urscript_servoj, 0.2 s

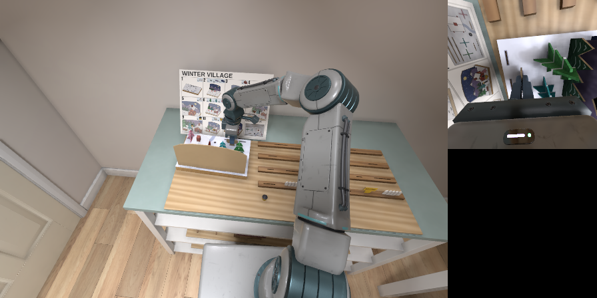R joints 15 58 47 89 -49 56 -36, 616 148 867, 0 0 -100, -99 11 0, 2. Torso joints 535. Base. Camera 0 154 1542, 64 3 -77, 5 -100 0
servoj([0.2541, 1.0062, 0.8200, 1.5482, -0.8471, 0.9706, -0.6218])
rq_move(251)
set_torso([0.535])
set_base([0.000, 0.000, 0.0000])

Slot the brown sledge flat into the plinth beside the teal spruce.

servoj([0.2494, 1.0153, 0.8119, 1.5475, -0.8529, 0.9609, -0.6181])
rq_move(254)
